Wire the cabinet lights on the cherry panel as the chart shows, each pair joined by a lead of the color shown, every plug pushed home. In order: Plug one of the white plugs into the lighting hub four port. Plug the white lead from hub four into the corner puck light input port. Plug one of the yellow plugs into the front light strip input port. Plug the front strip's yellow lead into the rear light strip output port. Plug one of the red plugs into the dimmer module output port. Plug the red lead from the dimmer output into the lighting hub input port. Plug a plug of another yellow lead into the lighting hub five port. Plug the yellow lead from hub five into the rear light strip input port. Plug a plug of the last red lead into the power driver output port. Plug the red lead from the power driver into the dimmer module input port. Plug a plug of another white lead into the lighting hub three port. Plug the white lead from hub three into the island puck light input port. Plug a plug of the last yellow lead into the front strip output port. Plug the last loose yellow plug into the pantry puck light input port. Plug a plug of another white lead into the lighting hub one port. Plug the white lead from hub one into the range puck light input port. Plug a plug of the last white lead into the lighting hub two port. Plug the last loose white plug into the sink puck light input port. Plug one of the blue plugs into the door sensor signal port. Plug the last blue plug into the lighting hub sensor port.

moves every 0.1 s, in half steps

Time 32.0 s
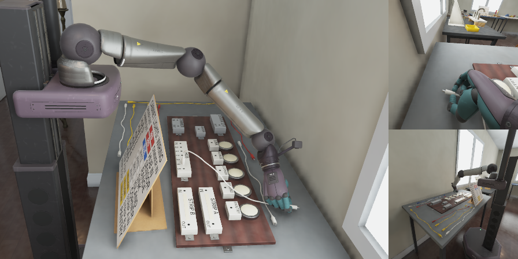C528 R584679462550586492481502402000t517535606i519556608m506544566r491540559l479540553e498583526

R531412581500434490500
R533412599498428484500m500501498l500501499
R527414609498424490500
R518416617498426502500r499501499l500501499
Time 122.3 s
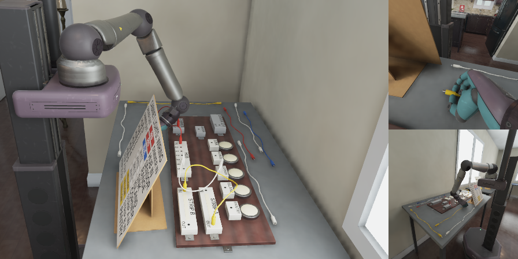C528 R462682538498587450400497499000t518535606i519556607m506544570r490540562l479539556e450563572

R540414489543518521500t500502499i501497499m500500497r500500497
R561404482553524524500t500503499m500500497r500500497l500500498
R579400472561526526500t500504498i500496498m500500497
R593400461563524528500t500505498i500495497m500500497r500501498l500501498
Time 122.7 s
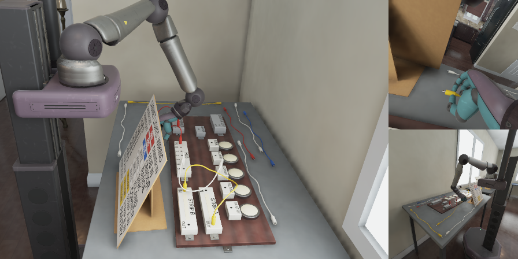C528 R470668537481595476402483508001t518534606i519556608m506544566r491540559l479539553e467548562

R600404449563520530500i501494497m500500497
R600414433559514528500t500506497m500501498r499501498
R595426417555506524500t501507497i501493497r499501499l500501499
R585448397556502512500m500501499r499501499
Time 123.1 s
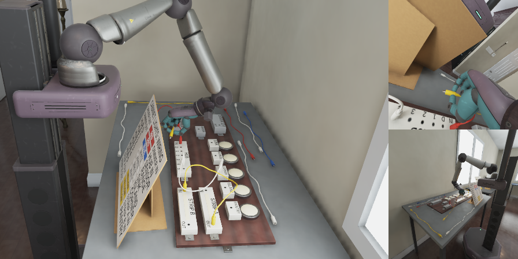C528 R486654529466593511407465508001t518534606i519556608m506545563r490541557l479541552e486541542

R572472382560498502500l500501499
R550502383566500490500r500501499l500501499
R531526397573502482500i501494497r500501499
R515544418575506478500t501504498i501496498r500502499
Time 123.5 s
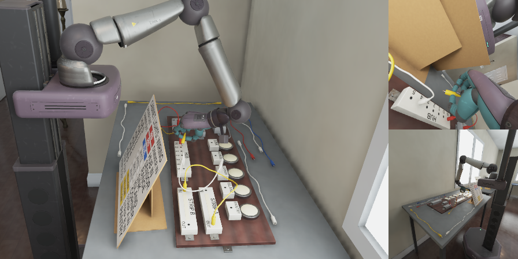C528 R496652512468584543406466495001t518534606i519556608m506545563r490542556l478542551e499543521

R506554436575508476500m500499501r500501501l500500501
R499558452569508478500i501497498m500499502r500500501
R497558466561508478500t500504498r500499502l501499501
R497552478549508480500l501499501
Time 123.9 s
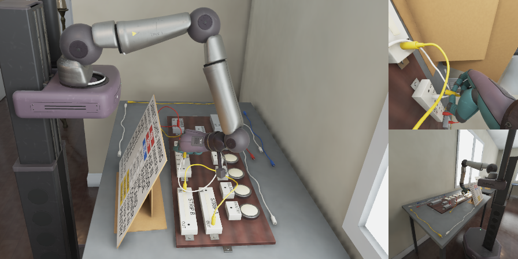C528 R497660505479564574402481489001t518534606i519556608m506544564r490542557l478542552e506552500

R496546486537508483500m500500501
R496532492522506489500t500503499
Rm500500501
hold
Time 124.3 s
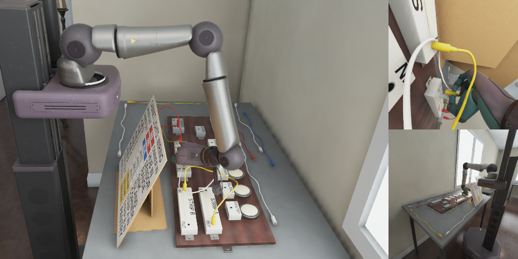C528 R497666504486552584401490490001t518534606i519556608m506544565r490542558l479541553e508558491

R498500498502500498500
hold
hold
hold
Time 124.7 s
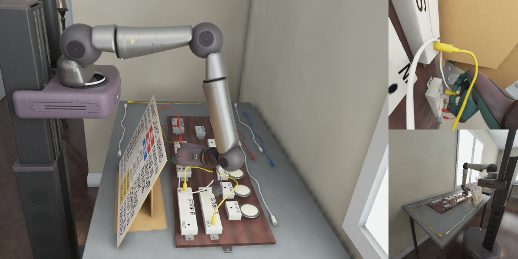C528 R497666503487551585401491490001t518534606i519556608m506544566r490542558l479541553e508559491

R498500500
R498504500500500498500
R498510500502500496500
R498512500
R498512500
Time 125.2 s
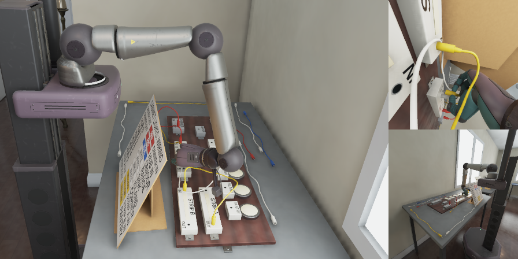C528 R497667504487551585401492490001t518534606i519556608m506544566r490542558l479541553e508559491

R498510500
hold
hold
Rt500504498i500496498
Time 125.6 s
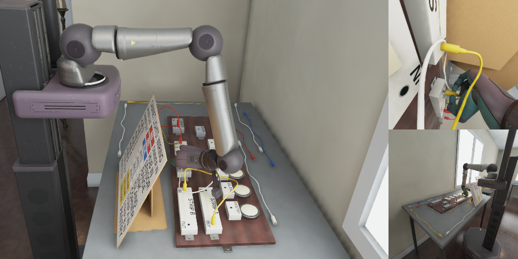C528 R497668504487551585401493490001t517534606i519556608m506544566r490542558l479541553e508560490

Rt500505498i500495498
Rm500500499r500501499l500500499
Rt502510495i502490495l501500500
Rt503517490i504484489
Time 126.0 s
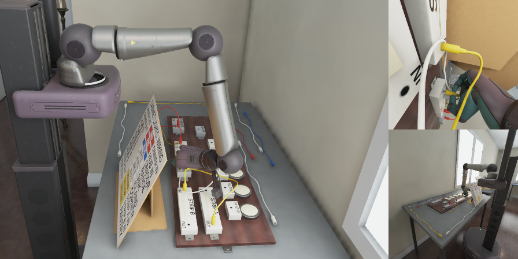C528 R497668504487551585401493490000t517535606i519556608m506544565r490543557l479541552e508560490

R500502500t504523485i505479484l500501500
R500504500m500500499
R500506500t503523485m500501499r500500499l500501499
R498506498t503523485i505478484l500500499
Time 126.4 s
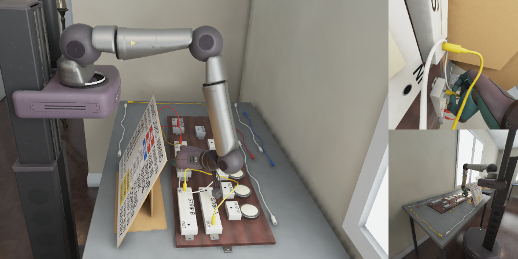C528 R497668504487551585401493490000t517535606i519556608m506545564r490543557l478542552e508561490

R498506498m500501499
hold
hold
hold
R498508500
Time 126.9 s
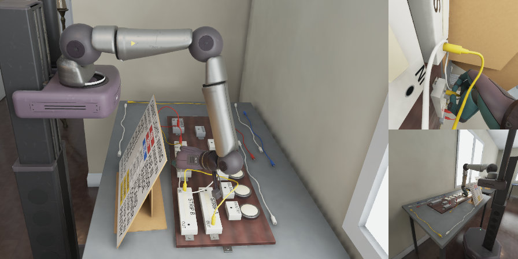C528 R497669504487551585401493490000t517536606i518556609m506546563r490543556l478542551e508561490

R500512500
R500516498
R500516498
R500516496
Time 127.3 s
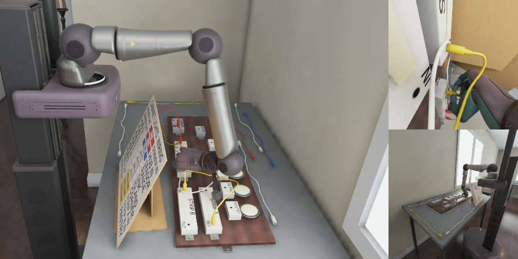C528 R497670503487551585401493490000t516536606i518556609m506546563r490543556l478542551e508562490

R500514498
hold
hold
R498504498t505523485
R498498500500500500500t504516490i504484488m500499502r500500501l500499501
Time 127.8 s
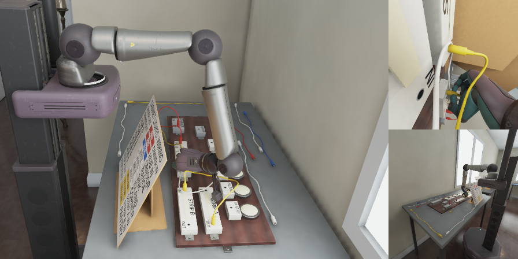C528 R497671503487551585401493490000t516536606i518557609m506546563r490543556l478542551e508563490

Rt503503497i501498495m500498507r500499504l501497503
R498496498t502493501i499509499m500500508r500498508l501498507
R500488484t501491501i499510499m500499508r500499505
R501476466t501490502i499510500m500500505l500500504
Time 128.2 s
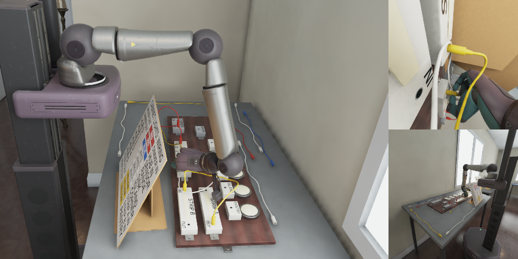C528 R497670503487551585401492490008t517531606i518563607m506544571r490541563l479539557e508563490

R504460448t500495500i499507500m500499503r500500502l500500502
R506446436500502500500t500499500i500501501r500499503
R512436442492512500500r500500502
R517426459482524499500i500498500r500500501
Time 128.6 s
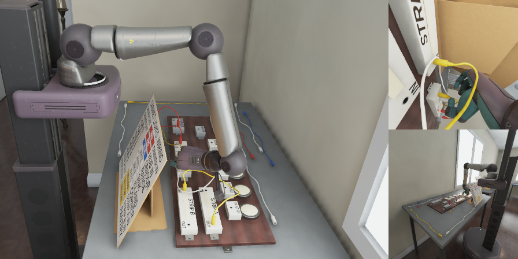C528 R499663494489551585401492491014t518527607i517568608m506543574r490540565l479539559e507557486

R525408481470538499500
R530390501460546501500i500499500
R531380531452552505500
R528380561446556510500t500503500i500497500
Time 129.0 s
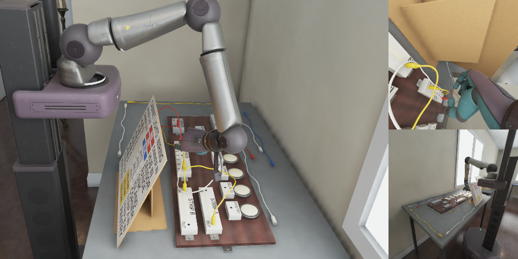C528 R504647493507568573402493516013t517527607i517567608m506543574r490541566l479539559e503537490

R519396593445560516500t500504498i501496498m500500499
R510416616449566520500t500502500i500498500m500501500
R500438630457570523500t500504498i501495498m500500499r500500499l500500499
R494454638463572527500t500500501i500500501m500500501r500500501l500500501
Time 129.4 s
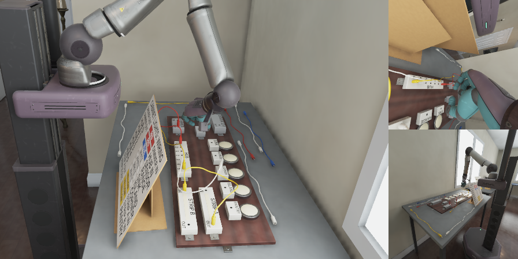C528 R508633508520587545414494551008t517531606i518563607m506544573r490541565l479539559e489515508

R486468642471574529500t500502499i500497499m500500499r500500499l501500500
R479478645475576529500t500498501i499502501m500500501r500500501
R471488647481578529500
R463494651485580530500
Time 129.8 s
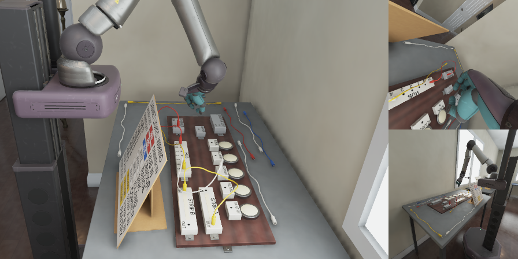C528 R505630531519596521444493583008t517531606i518563607m506543574r490541566l479539559e475506521

R455504651487582530500
R445512650491582530500
R437522648493582530500
R429532644495580530500e444502562
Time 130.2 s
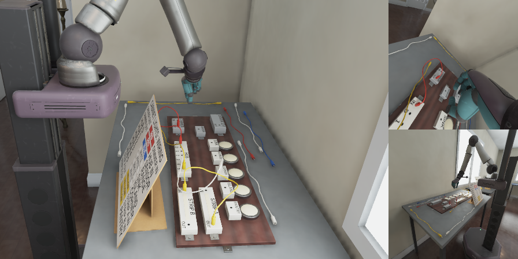C528 R498632555509599508488493599009t517530606i518564608m506543574r490541566l479539559e464502530

R426544634499578530500e454518569
R422554622503576532500e462532575
R425566604507574532500e470548579
R427574590511572532500e471564587
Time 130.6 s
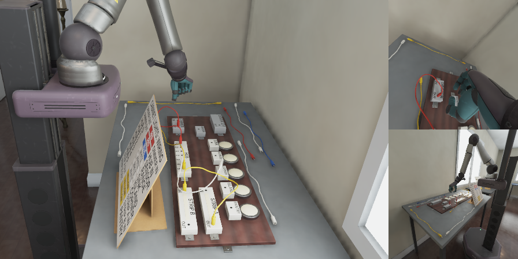C528 R485639576494600507531495595009t517530606i518564608m506543574r490541566l479539559e457506542

R432586572517572531500
R436596560523572529500
R439606544529572527500
R441612532533572523500
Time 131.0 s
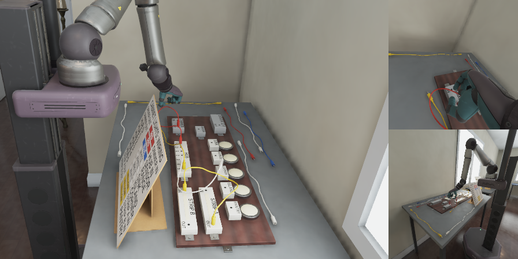C528 R474654588482596523567494574009t517530606i518564608m506543574r490541566l479539559e454520556

R445608518533568519500
R448600508532560515500e492640564
R454582501528550511500e491622548
R462566495522540509500e491600534
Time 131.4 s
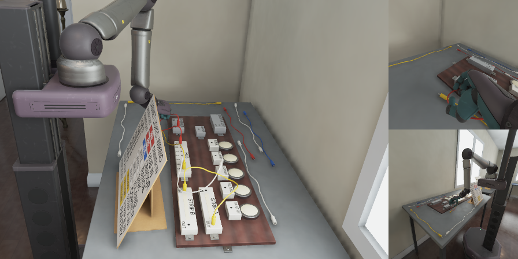C528 R466670592485588545589492546009t517530606i518564608m506543574r490541566l479539559e453542567

R476540495514526504500
R486522496
hold
hold
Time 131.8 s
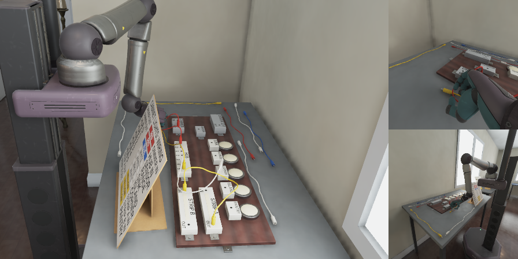C528 R463675592488585552593491535009t517530606i518564608m506543574r490541566l479539559e452550570

hold
hold
R511520522
R523538543
R523546541
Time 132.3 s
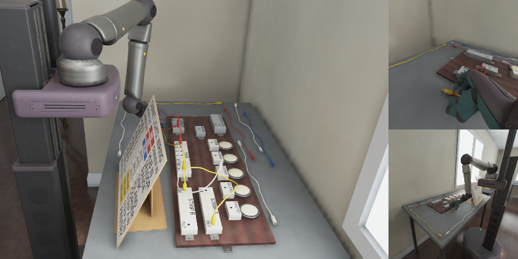C528 R464678595489585552593491535009t517530606i518564608m506543574r490541566l479539559e453553570

R513540524t500505500i501495500
R504528506500502500500
R500518500i501495500
Ri500501500
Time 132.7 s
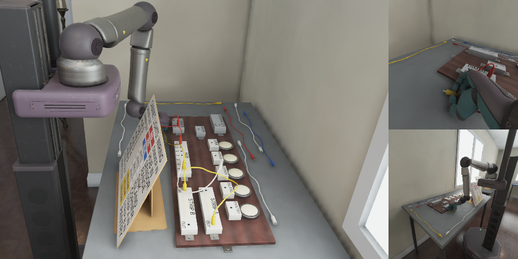C528 R466683598489585552594491534002t517534606i519559608m506543574r490540566l479539559e454558570

Rt500501500
R500502500t500501500
Rt500502500
Rt500503500
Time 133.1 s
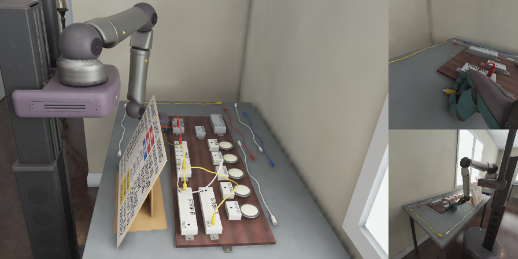C528 R466684598489585552594491534002t518536606i518561608m506543574r490540566l479539559e453558570

Rt500503500
hold
Rt500498499i500498499
Rt500500498i500496498m500500498r500500499l500500499
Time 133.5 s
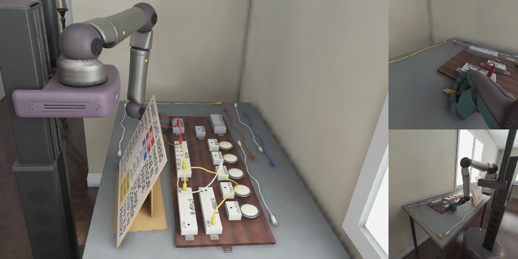C528 R466684598489585552594491534000t518538606i518562608m506543574r490540566l479539559e453558571

Rt501503497i501494497m500500497r500500497l500500497
Rm500500497
Rt500503499i500497499m500500497r500500497
Rt500501500i500499500m500500497r500500497l500500498
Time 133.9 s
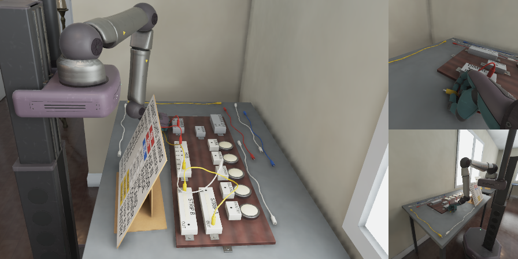C528 R466684598489585552594491534000t518537605i518559607m506543571r491540563l479539556e454558570

Rm500500497l500500498
Rm500500497
R498496498t499500500m500500499
R498492498t500497500i500502500m500500503r500500502l500500502
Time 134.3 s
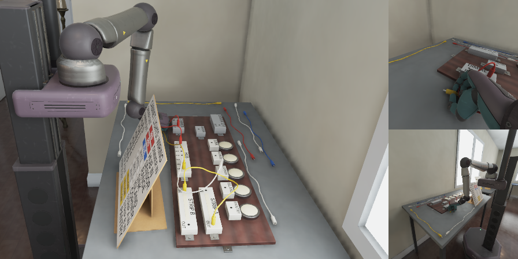C528 R466684598489585552594491534000t518537606i518559607m506543567r491540561l479539555e454558570

R484470498498510502500t499494501i499504501m500500506r499500504
R466444497494524502500t500494501i499504501m500500506
R452422501496538500500r500501503l500500502e442422506
R450416502502546494500t500498500i500501500r500500502e430428508
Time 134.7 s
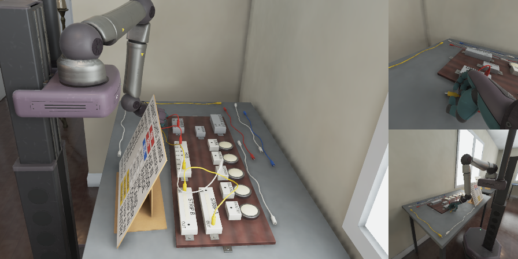C528 R463677598494585552597492524008t517531607i518564608m506543574r490540564l478539557e450550571

R468452489506544494500l500500502e448468510
R495500468504536498500e480512509
R511528462502526502500
R513526474l501500501
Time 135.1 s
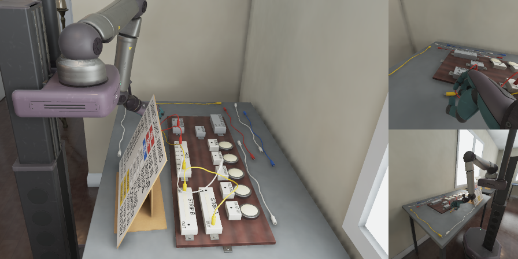C528 R461673595507584553599490503009t517530606i518564608m506543574r490540566l478539559e444548572

R506512488500506502500
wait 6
R500498498
hold
hold
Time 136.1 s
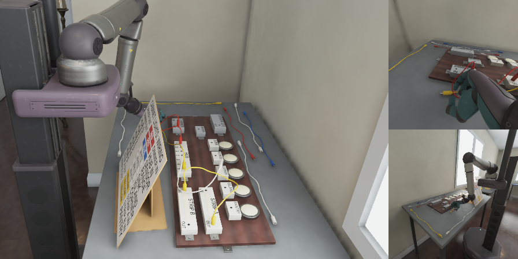C528 R462675594507585553600491500009t517530606i518564608m506543574r490540566l479539560e445550572

R520522515500490510500
R535544529499484518500
R537552527499484518500
R522544515t500505500i500495500
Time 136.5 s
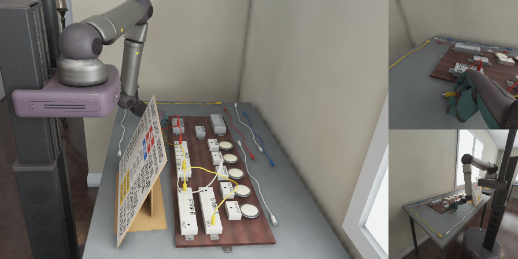C528 R465680598498585553600498506009t517530606i518564608m506543574r490540566l479539560e451552571

R508528504
R500520500i501495500
Ri501495500
Ri501495500
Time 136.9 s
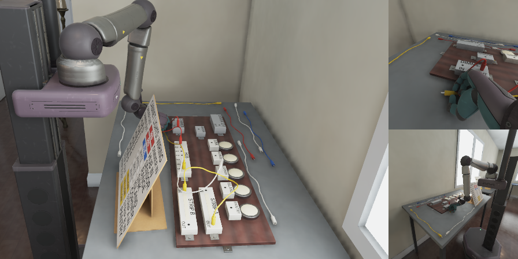C528 R467684598496585553600500508002t517534607i519559608m506543574r490540566l479539560e453555571

Rt500499499i500498499
Rt500503498i500496498m500500498r500500498l500500498
Rt501506497i501494497m500500497r500500497
Rm500500497l501500497
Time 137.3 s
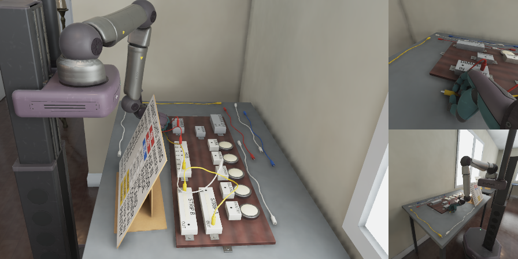C528 R467684598496585553600499508001t517535606i519557607m507543572r490540564l479539558e452556571

Rm500500497r500500497
Rm500500497r500500497l501501498
Rm500500497l500500498
Rm500500497r500500497l500500498
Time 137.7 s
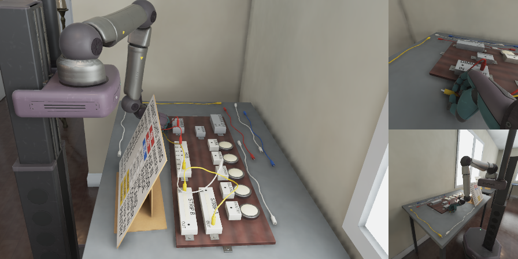C528 R467684598496585553600500508000t518535606i519557607m507543568r490540561l479540555e453556571

hold
Ri501494498m500500497r500501497l500501498
hold
R496496498500500504500
R500474498500500512500t500506497i501493497m500501498r500501498l500501498
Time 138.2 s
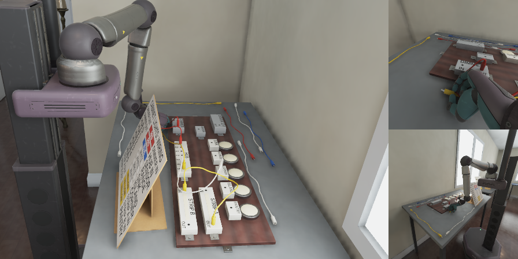C528 R467684598495585553600501508000t518535606i519557607m507543564r490541558l479540553e453555570

R508444496499500522500
R520408491499502530500m500501499r500501499
R533384483499500538500m500501499r499501499
R545370477499498540500
